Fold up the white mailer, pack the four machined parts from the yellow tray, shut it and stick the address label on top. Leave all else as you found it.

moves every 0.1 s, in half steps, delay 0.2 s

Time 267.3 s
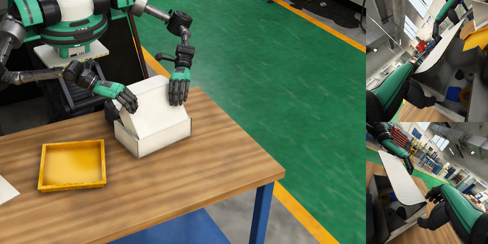C536 R455744604535594495591465478056t517511624i521583625m504583625r488583621l472585609e337727632 L500753632498586449517551584056t515489624i521417625m504419625r488423622l473422609e503732760

R497472506517518526500 L504512496
R501474510515520525500 L500510498
R507476513515522525500 L498512500
R514480519513524525500 L498514500
R522486524510524523500 L500516500
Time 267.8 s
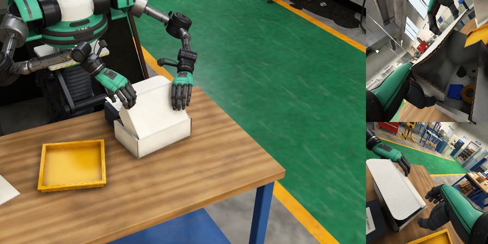C536 R453737606513599507592490461057t516511624i521583625m504583625r488583621l472585609e347719629 L502757630499585447517552584056t515489624i521418625m504419625r488423622l473422609e502733759

R533492529506526520500e561470504 L500520498
R544500536504530518500e565470508 L500522498
R550502539500532516500
R554508541500530516500
R559520542500528516500
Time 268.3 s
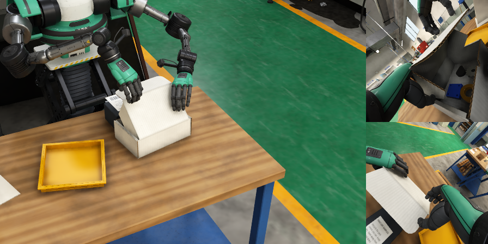C536 R458733613496599515579512440057t516511624i521583625m504583625r487583621l472585609e363710629 L502757630499585447517552583052t515485624i521417625m504419625r488423622l473422609e502734759

R556530541501522514500
R535522525501512508500
R513510507
hold
hold
